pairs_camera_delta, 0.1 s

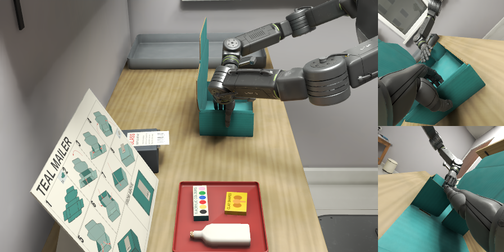R 153 -103 1694, 4 100 -2, -22 -1 -98, 23, tips 41 89 63, 22 120 81, 3 127 88, -15 122 82, -34 104 70. L 117 -24 1479, 1 82 57, -11 57 -82, 38, tips 13 -11 104, 18 -61 105, 3 -63 105, -10 -60 102, -23 -61 92. Camera 719, -3 -89 -46

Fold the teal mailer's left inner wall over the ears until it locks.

R: position x=+2 y=+7 z=+4 rotation rx=+0.4 ry=+0.7 rz=-1.3 grip=+1 thumb thumb_x=+0 thumb_y=-1 thumb_z=+1 index index_x=+0 index_y=+0 index_z=+0 middle middle_x=+0 middle_y=+2 middle_z=-3 ring ring_x=+0 ring_y=+0 ring_z=+0 little little_x=+0 little_y=-6 little_z=+6 | L: position x=-1 y=+5 z=-1 rotation rx=-2.5 ry=-2.4 rz=+3.7 grip=-16 thumb thumb_x=+0 thumb_y=-12 thumb_z=-1 index index_x=+0 index_y=+7 index_z=-1 middle middle_x=+0 middle_y=+4 middle_z=+0 ring ring_x=+0 ring_y=+2 ring_z=+0 little little_x=+0 little_y=+3 little_z=+0
